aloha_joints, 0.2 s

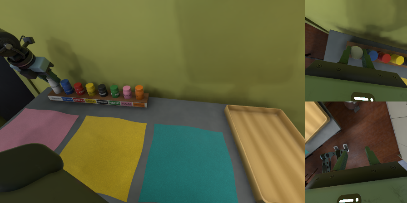R joints 112 88 -56 123 -77 109 -143, 366 -435 159, 0 0 -100, -1 -100 0, 54. L joints 123 100 -84 100 -98 72 -156, 441 643 94, 39 15 -91, 38 -93 1, 33. Torso joints 317. Base. Head 29 43. Camera 215 40 423, 64 35 -68, 48 -88 0
[2.144, 1.737, -1.472, 1.748, -1.717, 1.265, -2.723, 0.30, 1.954, 1.536, -0.983, 2.140, -1.351, 1.908, -2.495, 0.49, 0.317, 0.000, 0.000, 0.000, 0.498, 0.751]

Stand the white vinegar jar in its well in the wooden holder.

[2.135, 1.738, -1.480, 1.749, -1.718, 1.248, -2.720, 0.25, 1.954, 1.536, -0.983, 2.140, -1.351, 1.908, -2.495, 0.49, 0.317, 0.000, 0.000, 0.000, 0.497, 0.751]
